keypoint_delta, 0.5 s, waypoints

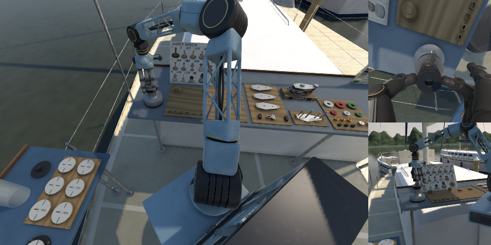R -224 588 795, 0 100 0, 14 0 -99, 50, tips 0 -39 163, 30 95 176, 0 34 162, -30 98 176. Base. Camera 770, 0 79 61, 100 0 0

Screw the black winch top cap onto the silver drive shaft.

R499520500503501485498501515t500510497i500500500m500487495r500500500 B500500500
